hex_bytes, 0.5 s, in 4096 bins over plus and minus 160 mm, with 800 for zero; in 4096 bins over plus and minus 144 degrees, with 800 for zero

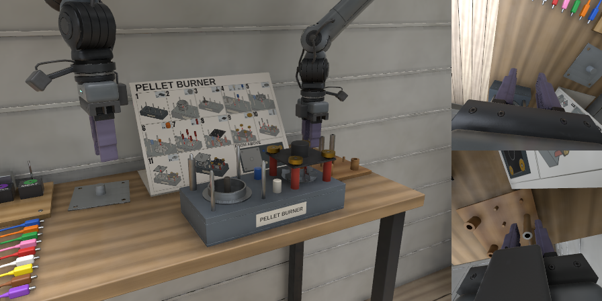R 242 302 988, 0 100 0, -31 0 95, 30. L -218 185 587, 0 100 0, -51 0 86, 36. Base. Camera 373, -1 31 95, 100 3 0

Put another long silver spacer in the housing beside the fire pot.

7FE80080C800800800EA98008008008008008009DC800800800
